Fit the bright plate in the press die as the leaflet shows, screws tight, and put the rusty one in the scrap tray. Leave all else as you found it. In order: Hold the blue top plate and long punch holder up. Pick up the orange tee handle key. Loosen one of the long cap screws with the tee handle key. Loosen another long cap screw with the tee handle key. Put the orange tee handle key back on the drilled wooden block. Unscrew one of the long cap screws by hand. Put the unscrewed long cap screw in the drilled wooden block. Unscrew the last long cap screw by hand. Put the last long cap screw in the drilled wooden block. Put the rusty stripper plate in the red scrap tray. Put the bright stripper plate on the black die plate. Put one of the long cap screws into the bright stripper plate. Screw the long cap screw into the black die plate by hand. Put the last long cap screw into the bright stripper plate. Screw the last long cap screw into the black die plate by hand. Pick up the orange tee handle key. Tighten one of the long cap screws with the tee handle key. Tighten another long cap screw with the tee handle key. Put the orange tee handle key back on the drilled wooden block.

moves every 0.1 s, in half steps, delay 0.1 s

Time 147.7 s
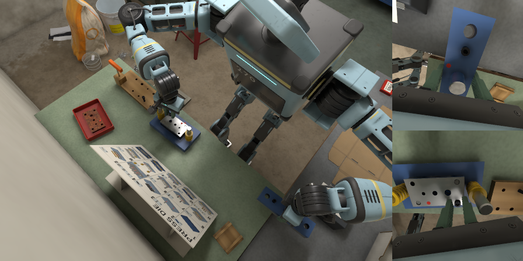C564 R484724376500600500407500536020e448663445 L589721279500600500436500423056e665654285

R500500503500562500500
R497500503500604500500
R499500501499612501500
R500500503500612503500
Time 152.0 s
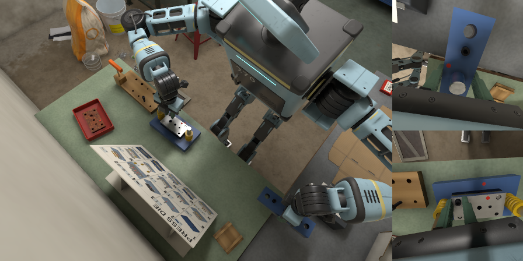C564 R484724376500600500590500457020e449670446 L589721279500600500436500423056e665654285

R500498503500386500500
R500500503500388500500e499486499
R500500503501388499500
R501498501500388497500
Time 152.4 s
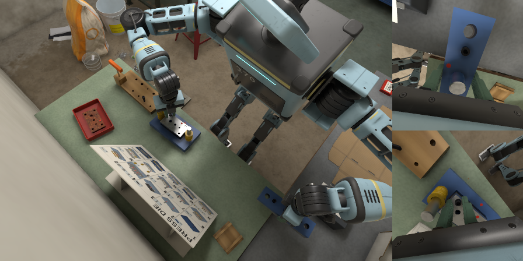C564 R483724376499600500587500550020e449667445 L589721279500600500436500423056e665654285

R501500501499388499500
R500500503499388499500e499488499
R498500504500388500500
R499498501500388500500
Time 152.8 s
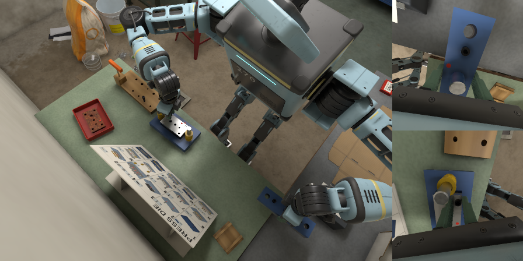C564 R484724376500600500520500598020e448665445 L589721279500600500436500423056e665654285

R500498503499388499500
R500500503499388499500e500492500
R500500503500388500500
R500500503500388500500
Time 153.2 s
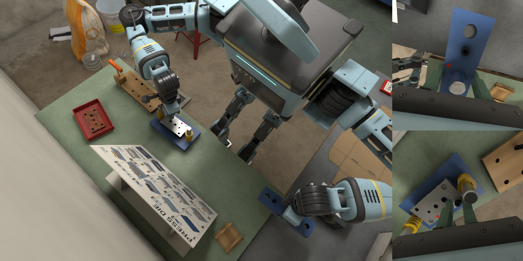C564 R484724376500600500438500579020e448664445 L589721279500600500436500423056e665654285

R500500503500388500500e500488494
R500498503500398500488
R500498503500474500500
R500500503500560500500
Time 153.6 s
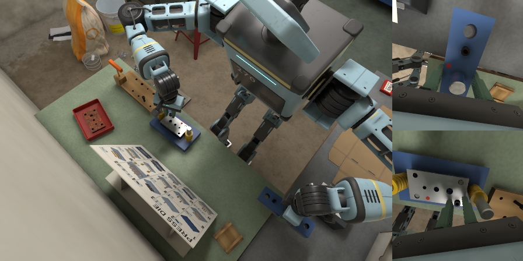C564 R484724376500600500402500517014e448662445 L589721279500600500436500423056e665654285

R498500504500604500500
R500500503500612500500e500504500
R500500503500612500500
R500500503500612500500
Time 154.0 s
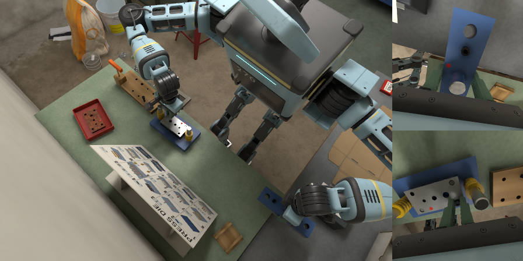C564 R484724376500600500440500580012e448664445 L589721279500600500436500423056e665654285

R500500503500614503500
R500500503500612503500
R500500503500612500500e501504501
R499500501500612500500
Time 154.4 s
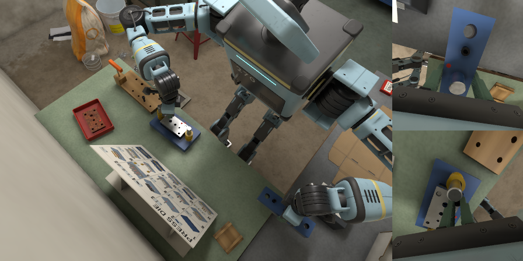C564 R484724376500600500522500598012e449666446 L589721279500600500436500423056e665654285

R499500501499612501500
R499500501499612501500
R499500501499612501500e500504500
R499500501499612501500
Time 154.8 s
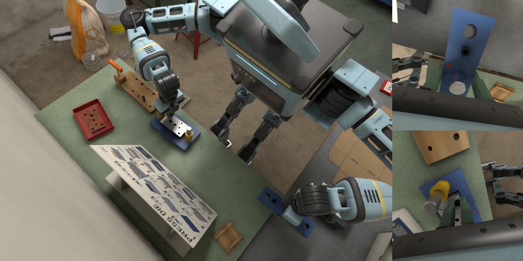C564 R484724376500600500588499548012e449668446 L589721279500600500436500423056e665654285

R499500501500612503500
R497500500500612503500
R497500500499612501500e503504497
R497500500499612501500
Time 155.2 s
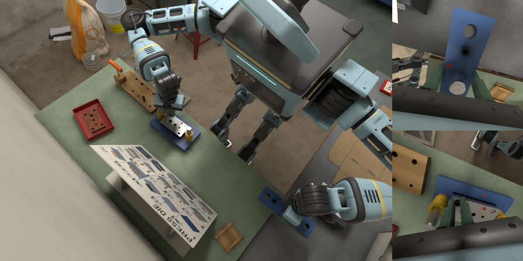C564 R484724376500600501597500475012e449670446 L589721279500600500436500423056e665654285

R497500500500612503500
R496500501500612503500
R496500501500614503500
R496500501500614503500e500506500
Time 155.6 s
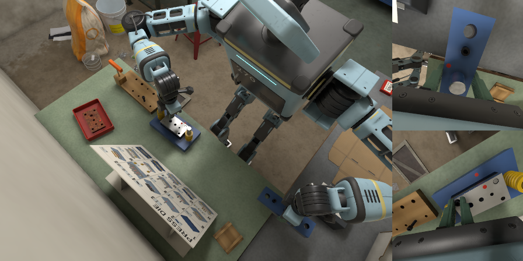C564 R484724376500600500545500411012e450672446 L589721279500600500436500423056e665654285

R496500501500612503500
R496500501500614503500
R497498503500614503500
R497498503499578501500
